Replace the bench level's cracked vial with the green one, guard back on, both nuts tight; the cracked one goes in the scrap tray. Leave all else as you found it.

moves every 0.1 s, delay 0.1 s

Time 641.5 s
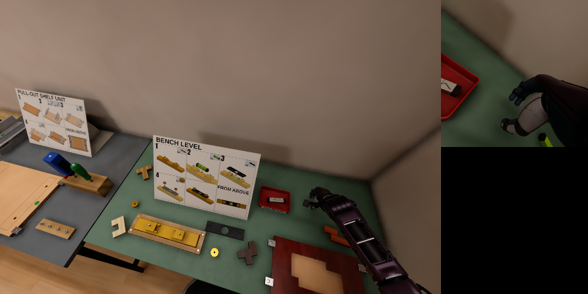C550 R600672321500600500542500591032t513517604i520562605m505561605r492534555l482532550e594609234

R561500484500514499500
R562500484500514499500
R557500484500515499500
R550502486500515500500
R536505490500514500500
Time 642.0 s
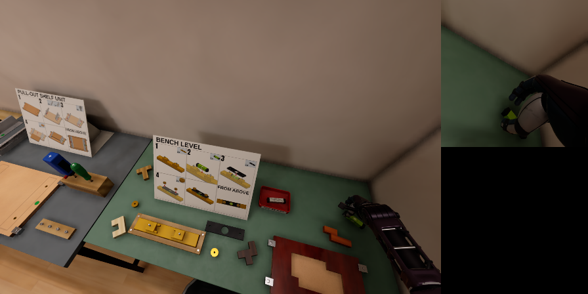C550 R630672314500600500563500578032t513517604i520562605m505561605r492534555l482532550e599604235

R523509494500514499500
R511508497500512499500
R504504499
hold
hold
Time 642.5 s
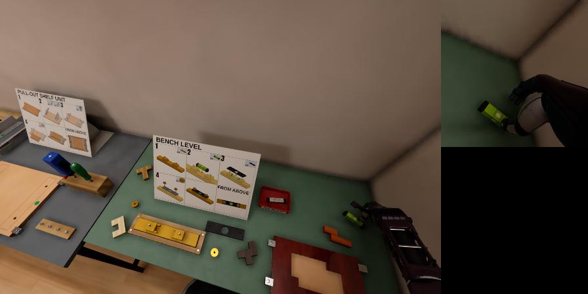C550 R639675311500600500576500565032t513517604i520562605m505561605r492534555l482532550e597606238

hold
R498512500
R497524501
R497528501
R498521501t500505500i500495500m501495500
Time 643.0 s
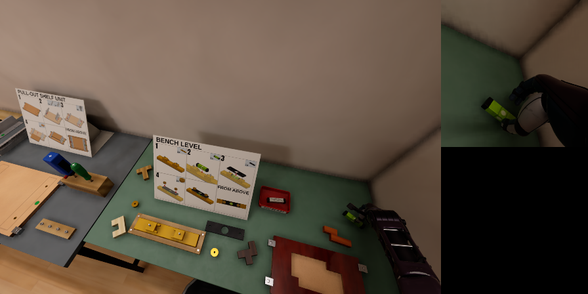C550 R639681312500600500576500565032t513517604i520562605m505561605r492534555l482532550e595607240

R498514500t500511500i500489500m501489500
R498509500i500489500
R499505500t500501500i500499500m499500500
R499503499t501507498i499498499m499498499r500500499l500500499
R499502499t502516495i499495498m499494497r500500497l500500498
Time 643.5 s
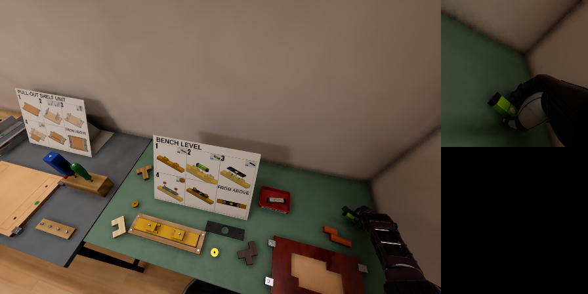C550 R639687312500600500576500565017t513525604i520554605m505554605r492534555l482532550e592609246

Rt502521493i499489497m500490496l501500498
R499500500i499490497l501500498
Ri498489497m500490496r500500498l501500498
Rr500500498
R499498500r500500498l500500498
R499494500r500500498l500500498
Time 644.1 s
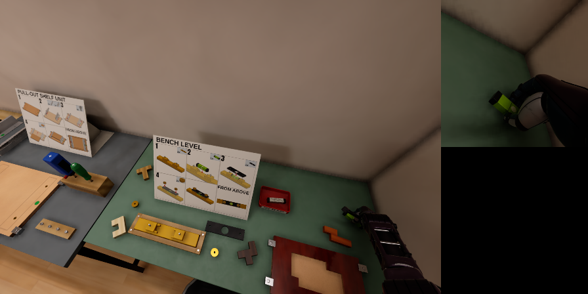C550 R639688312500600500576500565013t513527604i519553605m506552604r492534552l483533547e591609246

R499490500
R499487500500499500500t502520492r500500498l500501498
R498481499499497500500
R495470499500494500500e518487479
R483464499500492500500i499490496r500501499l500501499
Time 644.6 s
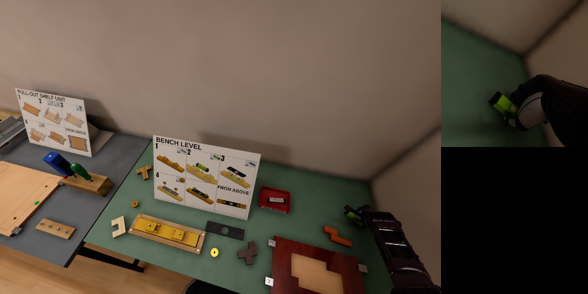C550 R638681311500600500574500567013t513527604i519553605m506552604r492534549l482533544e596607240

R466463497500491500500
R451472496500491500500
R442484496500491500500
R437495496500491501500t501519493r499501499l500501499
R437499497500492501500
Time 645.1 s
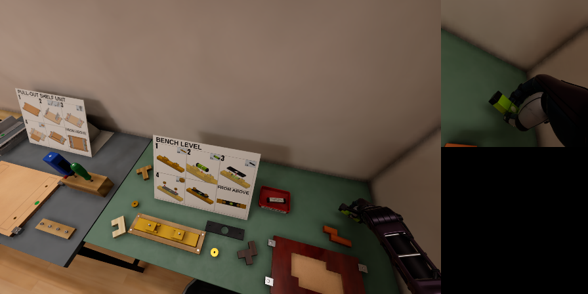C550 R618668310501600500563499578013t513527604i520553605m506552605r492535548l482534543e597605226

R437500496500492501500
R437500496500491500500e486512493
R436500496499491500500
R436500496499491500500
R441501496500491501500
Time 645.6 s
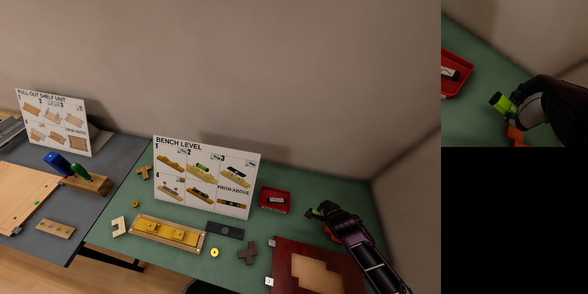C550 R587668308501600500551500586013t513527604i520552605m506552605r491535547l482535543e589613223

R449500497500491501500
R461500498500492500500
R472500499500492500500
R484500499500493500500
R492500500
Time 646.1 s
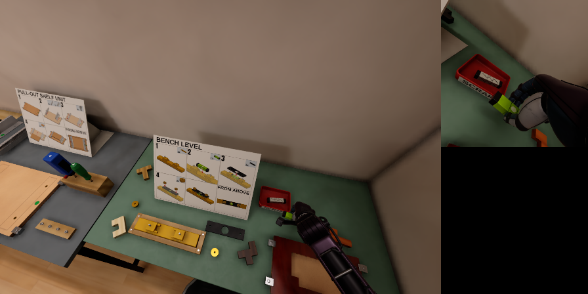C550 R568668307501600500540500592013t513527604i520552605m506552605r491535547l482535543e584617222

hold
hold
hold
B500502500
B498508501
B496517503
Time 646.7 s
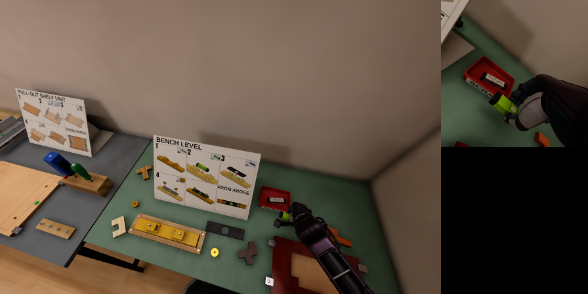C550 R566668307500600500536500593013t513527604i520552605m506552605r491535547l482535543e582617222

B493527505
B491535506
B490543507
B488550509
B486556510
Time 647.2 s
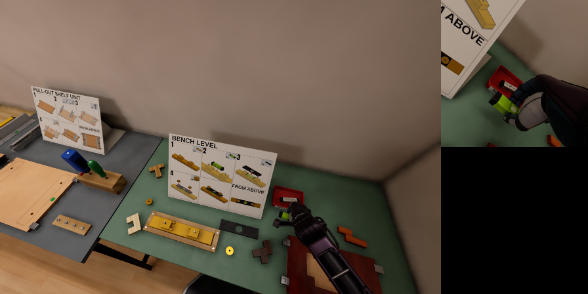C550 R565668307500600500536500593013t513527604i520552605m506552605r491535547l482535543e580617223

B485560510
B484564511
B483566511
B483568512
Rt503519492i499491497m499490496r500501500 B483569512
